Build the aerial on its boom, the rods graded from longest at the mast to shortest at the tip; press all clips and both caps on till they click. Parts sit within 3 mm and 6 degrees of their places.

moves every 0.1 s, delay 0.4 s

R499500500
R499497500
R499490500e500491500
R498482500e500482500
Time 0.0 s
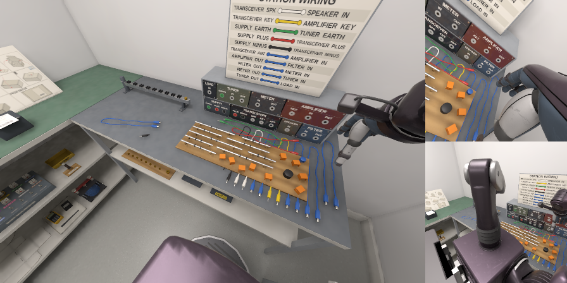C550 R569560297500600500558500582081t513490603i518589604m503590605r489590602l476588586e591500221 E535550

R498476501e500478500
R498475501e500478499
R499476500e500478499
R499481500e500479500
R499487500e501482501
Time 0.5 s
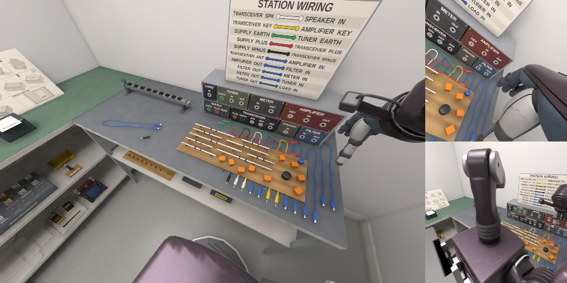C550 R569559297500600500558500582081t513490603i518589604m503590605r489590602l476588586e591501221 E535550

hold
hold
hold
hold
hold
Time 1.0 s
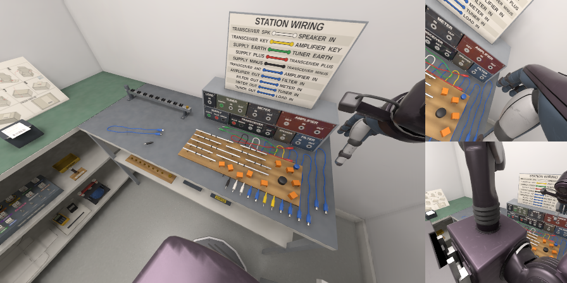C550 R569560297500600500558500582081t513490603i518589604m503590605r489590602l476588586e591500221 E535550

E495499
E477497
E447494
E414490
E385486
E365484
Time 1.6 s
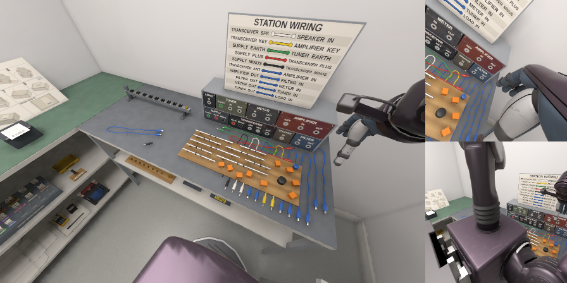C550 R568560298500600500557500582081t513490603i518589604m503590605r489590602l476588586e591500223 E534549

E358483
E364484
E382486
E411489
E447494
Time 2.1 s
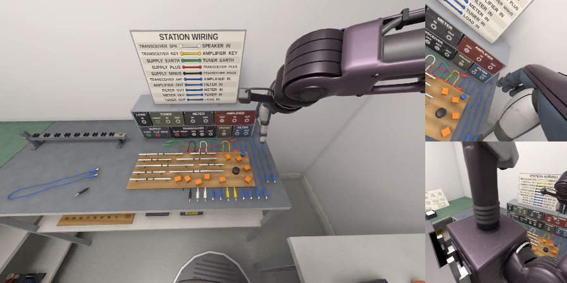C546 R524561323500600500506500600081t513490603i518589604m503590605r489590602l476588586e582501270 E503546

hold
hold
hold
hold
hold
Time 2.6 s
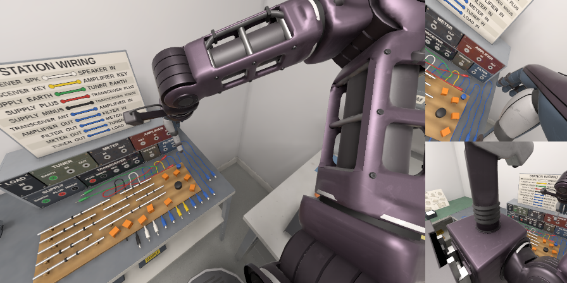C542 R473562322500600500455500589081t513490603i518589604m503590605r489590602l476588586e550502305 E473542

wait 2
Rr500499500
Ri501500500m501500500r500483501l501493503
Ri502500500r501456489l503469505
Rm502500500r502448464l506449488
Rr502466456l505455464
Rr501489467l504479461
Rl500498477
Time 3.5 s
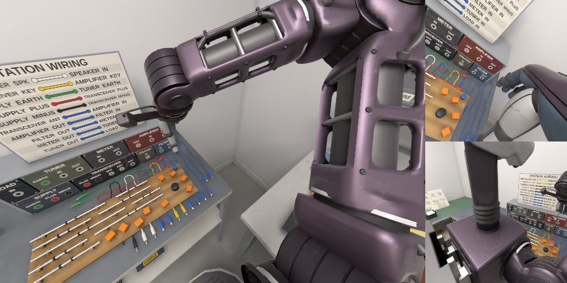C542 R471562321500600500453500588081t513490603i518589604m504590605r490578603l477583588e549502306 E472542

Rr500500496l500501494
Rr500500498l500500498
R498501501500499500500r500500499
R495504505500498500500
R491509510500496500500e496514514
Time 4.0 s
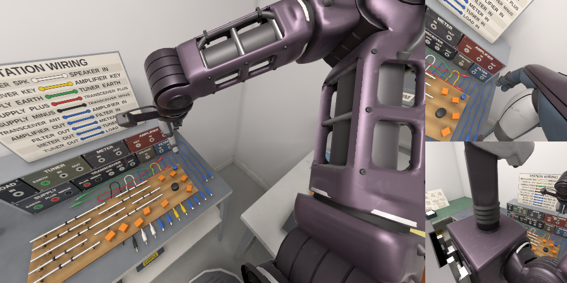C542 R471562321500600500453500588081t513489603i520589604m505590605r491534556l482533552e549502306 E472542

R487514517500493500500e495523521
R485521524501492501500e495530524
R485527528502492501500e495536525
R487533531502492500500e496541525
R490539533502492499500e497547524
R495546535503493499500e499550521
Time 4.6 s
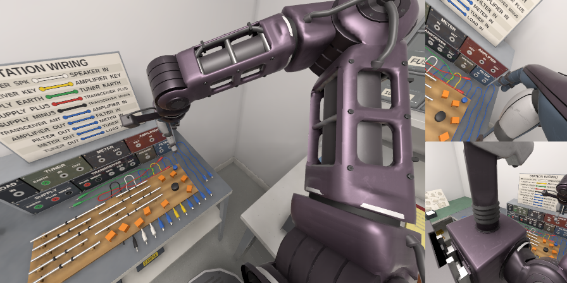C542 R468566326500600500448500585081t513489603i520589604m505590605r491534555l482533550e547508311 E472542

R501549534504494498500e502549516
R506550531504495496500e503548512
R510548526504497495500e504545508
R512543521504498496500e506537504
R512535515503498496500e507528501
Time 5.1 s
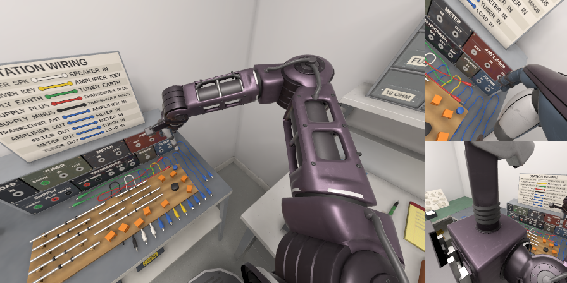C542 R463585343501600503436498577081t513489603i520589604m505590605r491534555l482533550e545530324 E472542

R510525509502499497500
R505513504501500498500
R501504501501500499500
hold
R500499498
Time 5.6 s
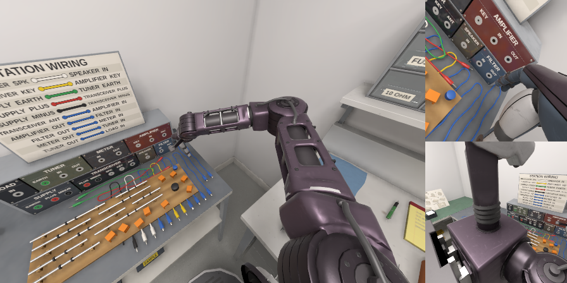C542 R468609357509599509431500572081t513489603i520589604m505590605r491534555l482533550e546551327 E472542

R500499498
B500501500
B499508498
B497520494
B495534491
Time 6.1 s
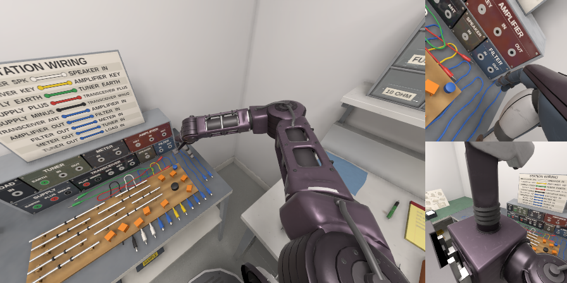C542 R470612358510599510431500572081t513489603i520589604m505590605r491534555l482533550e547553327 E472542

B494544488
B493552486
B492557484
B492561483
B492562483
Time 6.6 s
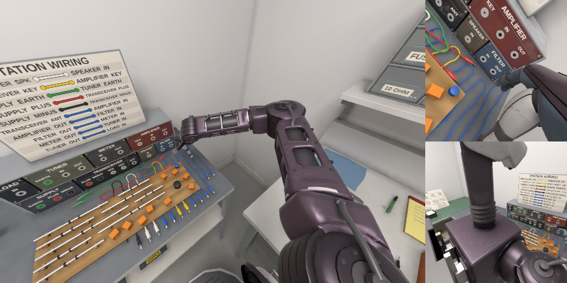C542 R469612358510599510431500572081t513489603i520589604m505590605r491534555l482533550e545553326 E472542

B493559484
B493553486
B494546487
B495536490
B497525493
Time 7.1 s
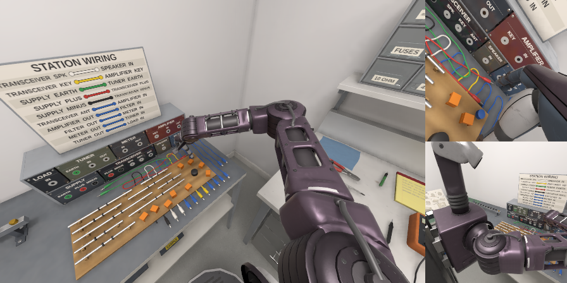C542 R469612358510599510431500572081t513489603i520589604m505590605r491534555l482533550e546553327 E472542

B498512497
hold
hold
hold
hold
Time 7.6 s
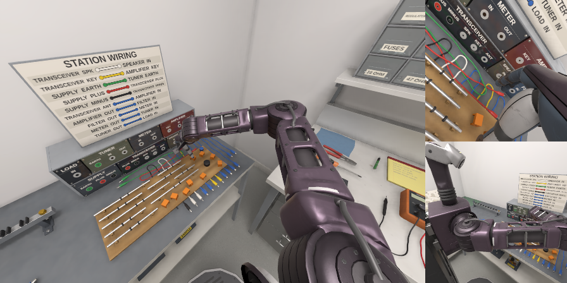C542 R470612359511599510431500572081t513489603i520589604m505590605r491534555l482533550e548553328 E472542

hold
hold
hold
R500501499t500501500i500499500m500499500
R501509500t500512501i500485501m500488500
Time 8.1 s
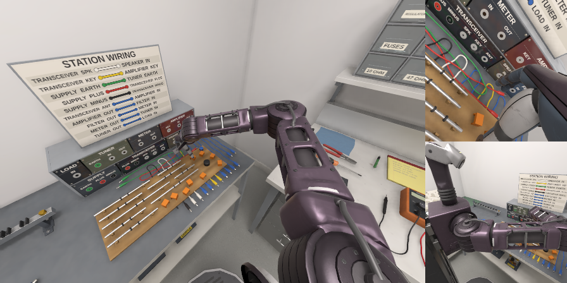C542 R470612358510599510431500572081t513489603i520589604m505590605r491534555l482533550e546553327 E472542

R501518502t500512501
R501527503t500514501i500488500m500488500
R501533502t500513500i500489500m500488500
R501533501t500512500i500488500m500488500
R501529500t500512500i500488500m500488500
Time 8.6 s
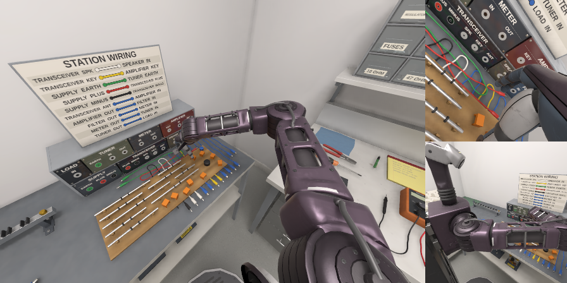C542 R470614359510599510431500572079t513493604i520584605m505586605r491534555l482533550e547554328 E472542

R500525500t500511500i500489500m500488500e497512499
R500521499t500510500i500495500m500489500e495508500
R499511499t500503500i500496500m500494500e497504500
R500503498t500504500m500497500e499503500
Rt501510497i500493498m500495498r500500499l501500499
